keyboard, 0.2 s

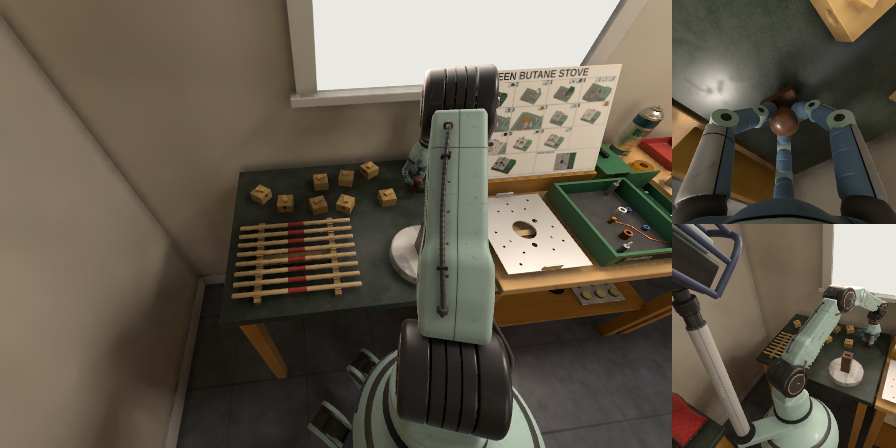R 267 651 704, 0 100 1, -43 -1 90, 20, tips 0 -18 146, 16 9 146, -16 9 146. Base. Head -52 51. Camera 682, 0 78 63, 100 0 0

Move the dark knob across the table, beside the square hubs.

> x15 index 0 1 1
